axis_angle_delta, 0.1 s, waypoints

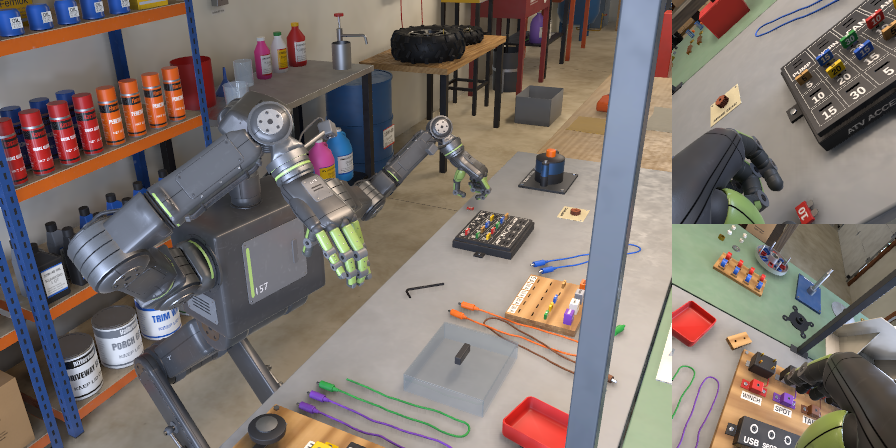R 419 -142 1185, 0 0 -100, 100 0 0, 96, tips 15 -12 123, 21 106 124, 4 106 125, -13 107 122, -28 104 102. L 90 731 890, 1 0 -100, -97 -24 -1, 16, tips 17 -24 106, 18 -67 107, 7 -44 74, -10 -40 66, -21 -39 59. Base. Camera 1055 -758 1676, -64 63 -44, 72 69 -5

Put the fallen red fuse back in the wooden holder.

right position: 0.0 -0.1 0.0; rotation: 0.69 0.72 0.02 0.1
left position: 0.1 0.0 -0.8; rotation: 0.97 0.02 0.22 0.3; gripper: 1.0; thumb: 0.0 -0.3 -0.1; index: 0.0 0.0 0.0; ring: 0.0 0.0 0.0; little: 0.0 0.0 0.0
base: 0.0 0.0 0.0
